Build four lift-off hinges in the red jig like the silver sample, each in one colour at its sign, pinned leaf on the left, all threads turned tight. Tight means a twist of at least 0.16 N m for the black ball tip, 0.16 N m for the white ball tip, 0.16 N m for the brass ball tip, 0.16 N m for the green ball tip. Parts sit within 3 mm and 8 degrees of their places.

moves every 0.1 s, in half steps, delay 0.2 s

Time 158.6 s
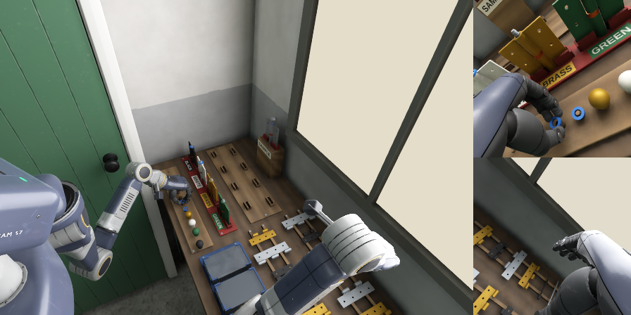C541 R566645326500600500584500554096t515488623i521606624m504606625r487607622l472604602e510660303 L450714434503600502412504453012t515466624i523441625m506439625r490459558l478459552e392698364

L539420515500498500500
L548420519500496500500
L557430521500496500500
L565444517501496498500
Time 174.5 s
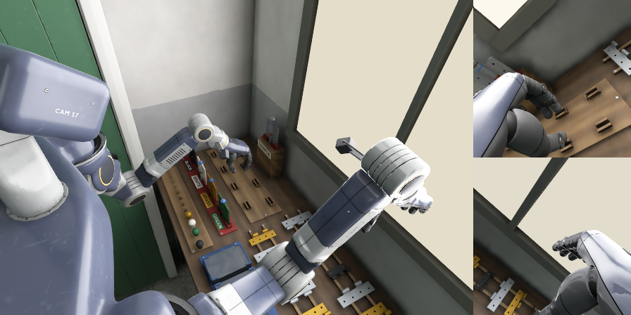C541 R580622344500600500584500554096t515488623i521606624m504606625r487607622l472604602e525638320 L506673434503600502409504458025t515473625i524433626m506433625r490460566l479461560e418666406

Le467456547
Le467450547
Le469446547
Le472440547
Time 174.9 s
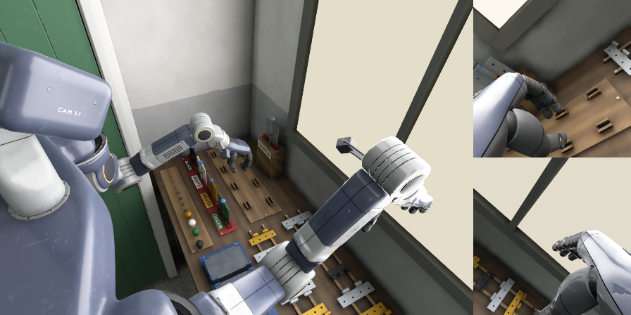C541 R580622344500600500584500554096t515488623i521606624m504606625r487607622l472604602e525638320 L506674435503600502409503458025t515473625i524433626m506433625r490460566l479461560e410657416

Le476434545
Le479430541
Le485440534
hold
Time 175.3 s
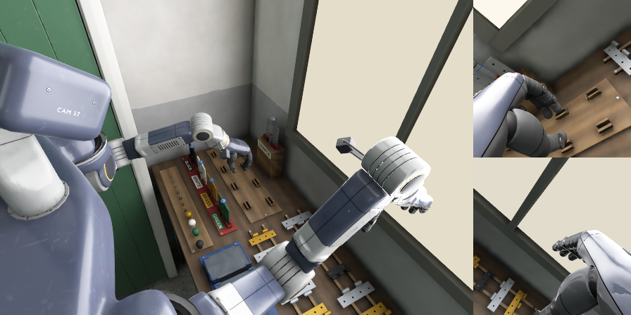C541 R580622344500600500584500554096t515488623i521606624m504606625r487607622l472604602e525638320 L506674435503600502409503458025t515473625i524433626m506433625r490460566l479461560e404643425

L498498496
hold
hold
L490500490499500502500t500503500i500497500m500496500
L479504481499498504500t500505500i500495500m500495500
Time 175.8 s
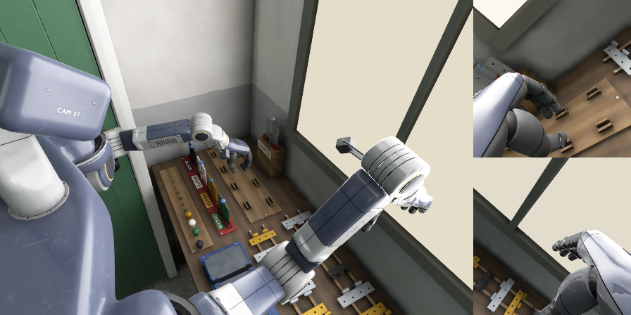C541 R580622344500600500584500554096t515488623i521606624m504606625r487607622l472604602e525638320 L506674435503600502409503458025t515473625i524433626m506433625r490460566l479461560e403639427

L461510465496496509500e484500495
L443514452493496512500e476500492
L432518444494496515500e468502489
L429520438492494517500
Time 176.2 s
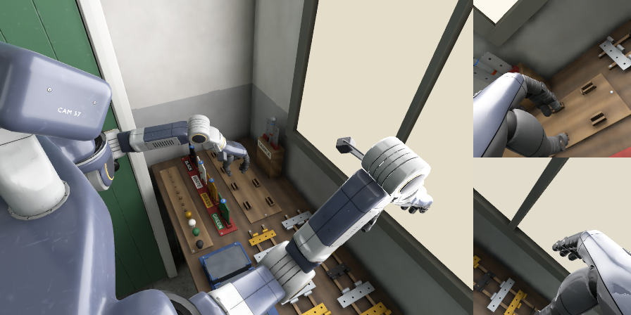C541 R580622344500600500584500554096t515488623i521606624m504606625r487607622l472604602e525638320 L498676428497600499410497456035t515478625i524428626m506429625r490460566l479461560e399640425

L429522438491494518500
L430526440491494518500
L437538444491494518500e476508485
L446550452490494517500
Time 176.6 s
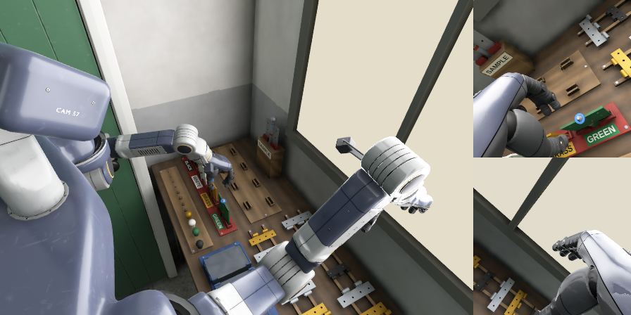C541 R580622344500600500584500554096t515488623i521606624m504606625r487607622l472604602e525638320 L484680416486599493413485453035t515478625i524428626m506428625r490460566l479461560e391642421

L455566456490494517500
L462578461490494517500
L468578466491494516500
L472570471492496514500
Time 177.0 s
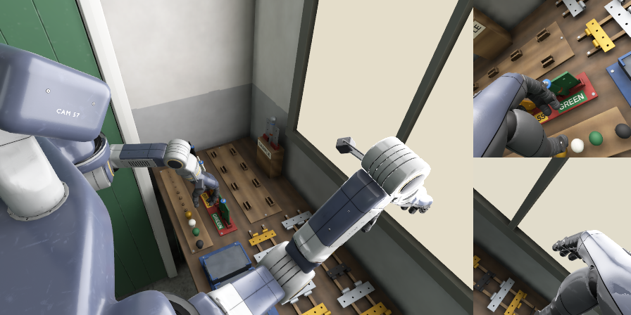C541 R580622344500600500584500554096t515488623i521606624m504606625r487607622l472604602e525638320 L473693406475596485418470451035t515478625i524428626m506428625r490460566l479461560e387646416

L479552479494498511500
L486532485497498508500
L493514492
hold
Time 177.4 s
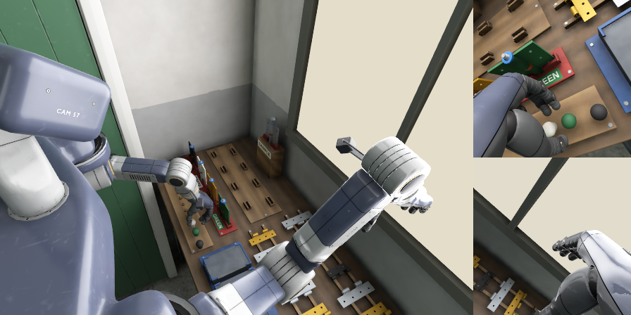C541 R580622344500600500584500554096t515488623i521606624m504606625r487607622l472604602e525638320 L467706400466592478423460450035t515478625i524428626m506428625r490460566l479461560e386649413

hold
hold
L500508497
L500518497
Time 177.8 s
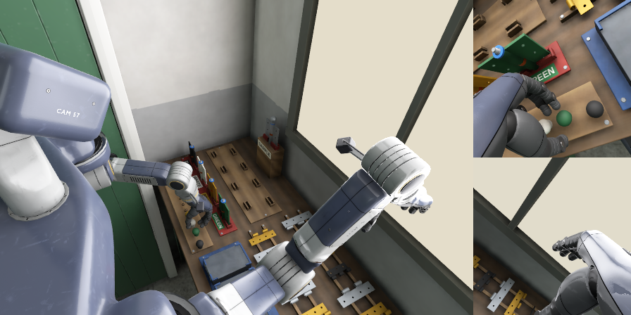C541 R580622344500600500584500554096t515488623i521606624m504606625r487607622l472604602e525638320 L467707400466591478423459450035t515478625i524428626m506428625r490460566l479461560e386649413

L501528498
L501534498
L498530499
L497522498500498497500
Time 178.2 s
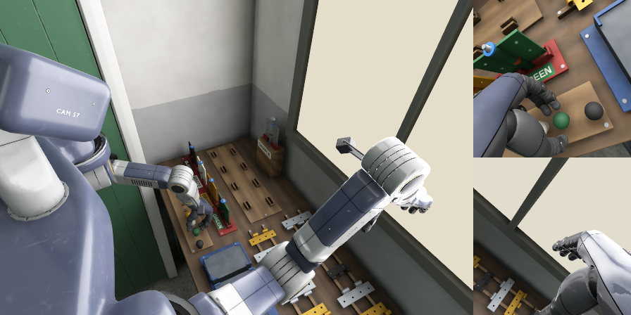C541 R580622344500600500584500554096t515488623i521606624m504606625r487607622l472604602e525638320 L467713400466591478423459450035t515478625i524428626m506428625r490460566l479461560e387651412

L500510497
L500502497500500500500
hold
Lt500494500i500506500m500505500
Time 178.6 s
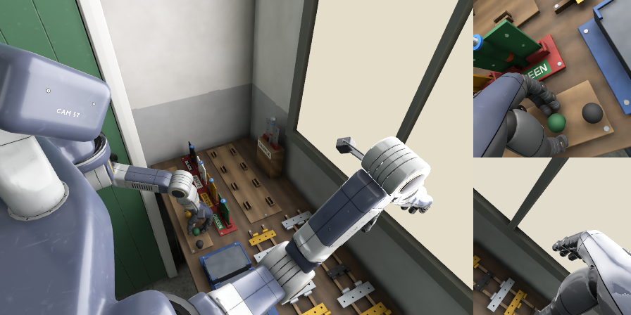C541 R580622344500600500584500554096t515488623i521606624m504606625r487607622l472604602e525638320 L467716400466591478423460450035t515478625i524428626m506428625r490460566l479461560e386652411

Lt500493500i500507500
Lt500493500i500507500m500505500
Lt500494500i500507500m500505500
Lt500500499i500507500m500505500
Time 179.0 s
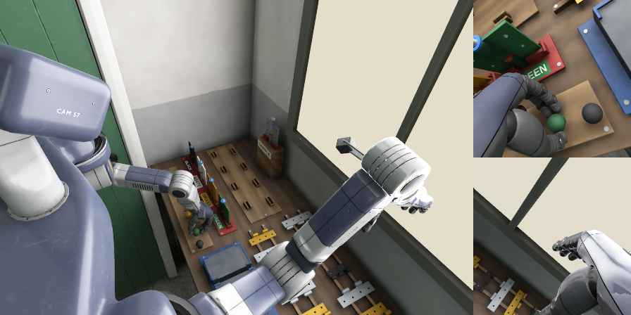C541 R580622344500600500584500554096t515488623i521606624m504606625r487607622l472604602e525638320 L467716400466591478423459450024t515472625i524434626m506433625r490460566l479461560e386652411

Lt500497499i499503499m500501499
Lt501490497i499504498m500502498r500500499l500500499
Lt502484496i499505498m500504498r500500497l500500497
Lt502484496i499507498m500506498l501500497
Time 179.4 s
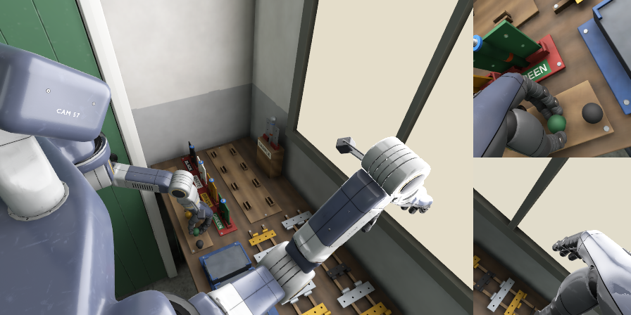C541 R580622344500600500584500554096t515488623i521606624m504606625r487607622l472604602e525638320 L467716400466591478423459450021t515472624i524437626m506435625r490460566l479461559e386652411

Lr500500497
Li498508497r500500497l501499497
Lt501486496
Lr500500497l500500498
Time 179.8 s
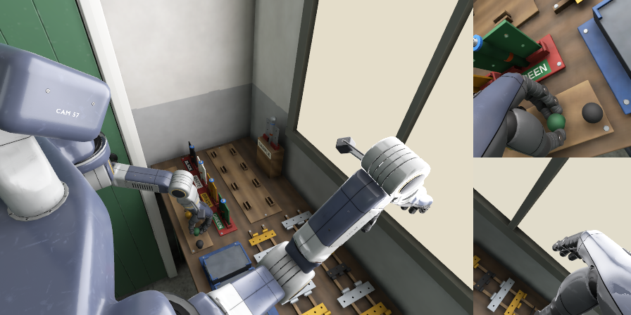C541 R580622344500600500584500554096t515488623i521606624m504606625r487607622l472604602e525638320 L467716400466591478423459450019t515470624i524437626m506435625r490460562l479461556e386652411

Lr500500497l500500498
hold
L498498499
L498490499i499508498r499499498l500499499e502492507
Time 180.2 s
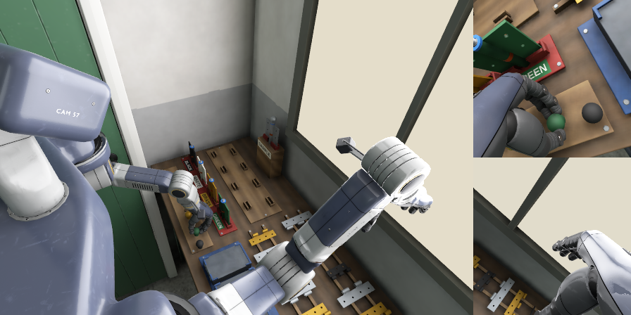C541 R580622344500600500584500554096t515488623i521606624m504606625r487607622l472604602e525638320 L467716400466591478423459450019t515470624i524437625m506435625r491460558l479460553e386652411

L498478499
L500464497
L501452498500496500500r500498499l500499499
L508442503500478500500
